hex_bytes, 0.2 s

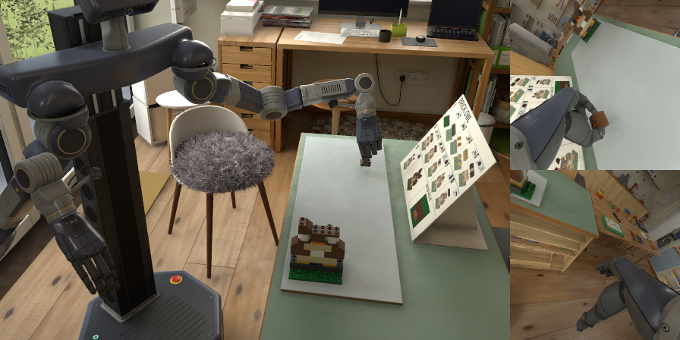R -332 706 763, 0 100 0, 76 0 -64, 96, tips 15 -12 123, 21 106 124, 4 106 125, -13 107 122, -28 104 102. L 354 786 1374, 19 98 -3, 15 0 99, 15, tips 15 -26 124, 15 -67 125, 7 -44 69, -10 -40 60, -21 -40 55. Base. Camera 1601, 0 51 86, 100 0 0

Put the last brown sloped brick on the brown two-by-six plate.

8008008008008008000008008008008008008008008008008008008008008008008315FB6E8800800800FF480080080080A8197FE8017FF7EA8007FE7E97FA8027EB800800800
